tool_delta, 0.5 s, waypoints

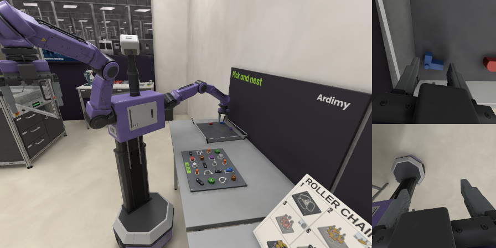R -434 146 479, 0 100 0, -71 0 -70, 94. L 361 593 1508, 0 100 0, -100 0 -6, 52. Base. Camera 1515, 1 39 92, 100 -1 0

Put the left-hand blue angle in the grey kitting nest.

R500500500 L500500512500500500460 B500500500
